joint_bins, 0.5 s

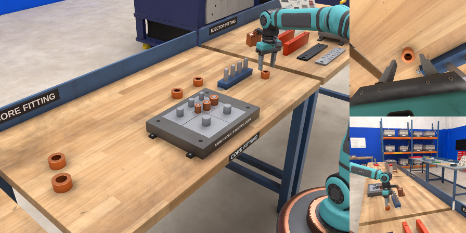R joints 26 0 104 0 76 -5, 593 -255 920, 0 0 -100, 36 93 0, 61. Camera -150 1231 1619, 57 -64 -51, -75 -66 -2

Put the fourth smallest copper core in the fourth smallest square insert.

128 129 133 128 121 128 141
